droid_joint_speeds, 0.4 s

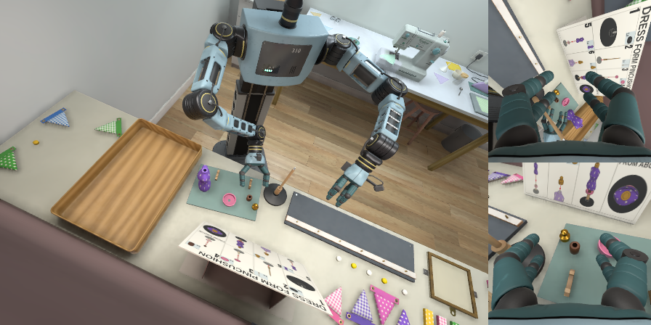R joints 77 24 -130 111 1 -85 -142, 487 -106 89, 86 -8 -50, -8 -100 1, 87, tips 19 -51 131, 19 51 131, -19 51 131, -19 -51 131. L joints 84 41 -83 81 -89 52 -13, 645 117 282, 43 -47 -77, 47 -61 64, 44, tips 18 30 131, 19 -31 131, -19 -30 131, -19 30 131. Torso joints 777. Base. Camera 865 -350 937, -49 21 -85, 14 98 16

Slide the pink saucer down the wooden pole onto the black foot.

[0.01, 0.45, 0.01, -0.06, -0.20, 0.24, 0.00, 0.22, 0.000, 0.000, 0.000, 0.000, 0.000, 0.000, 0.000, 0.000, 0.000, 0.000, 0.000, 0.000, 0.00, 0.00, 0.00, 0.00, 0.00, 0.00, 0.00, 0.60, 0.000, 0.000, 0.000, 0.000, 0.000, 0.000, 0.000, 0.000, 0.000, 0.000, 0.000, 0.000, 0.000, 0.000, 0.000, 0.000]
